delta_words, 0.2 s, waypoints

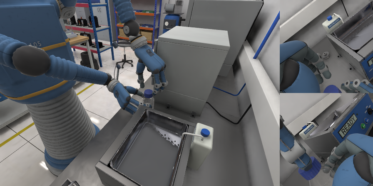R 50 515 594, 93 36 0, 0 0 -100, 67, tips 27 27 198, 37 120 200, 7 120 199, -22 118 193. L 57 405 594, 0 100 0, -79 0 61, 65, tips 27 -29 198, 42 -120 200, 11 -120 200, -19 -65 107. Camera 590, 1 60 80, 100 -1 0

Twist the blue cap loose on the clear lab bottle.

R right 0 tipaway 0 close 15t502526495i500485497m500492498r500497499 L down 17 away 1 close 11t500494499i500505500m500506499r500500500
